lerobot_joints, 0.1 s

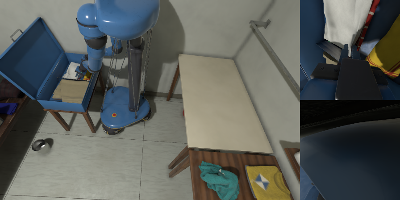R joints 17 -10 81 15 -38 65, 458 -296 46, 57 -1 -82, -82 2 -57, 14. L joints -52 21 42 -38 -46 -16, 469 -128 46, 57 -1 -82, -82 2 -57, 14. Torso joints 568. Base. Camera -172 941 1215, -7 -58 -81, -99 -2 10
{"right_j1.pos": 17.3, "right_j2.pos": -9.8, "right_j3.pos": 80.5, "right_j4.pos": 14.9, "right_j5.pos": -37.9, "right_j6.pos": 64.9, "right_grip.pos": 15, "left_j1.pos": -52.5, "left_j2.pos": 20.8, "left_j3.pos": 42.3, "left_j4.pos": -38.0, "left_j5.pos": -46.4, "left_j6.pos": -16.4, "left_grip.pos": 15, "t1.pos": 568.1, "forward.pos": 0.0, "left.pos": 0.0, "turn_left.pos": 0.0}

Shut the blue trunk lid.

{"right_j1.pos": 17.4, "right_j2.pos": -10.1, "right_j3.pos": 81.0, "right_j4.pos": 15.0, "right_j5.pos": -38.1, "right_j6.pos": 64.7, "right_grip.pos": 15, "left_j1.pos": -52.7, "left_j2.pos": 20.3, "left_j3.pos": 43.3, "left_j4.pos": -37.8, "left_j5.pos": -46.9, "left_j6.pos": -16.5, "left_grip.pos": 15, "t1.pos": 568.1, "forward.pos": 0.0, "left.pos": 0.0, "turn_left.pos": 0.0}
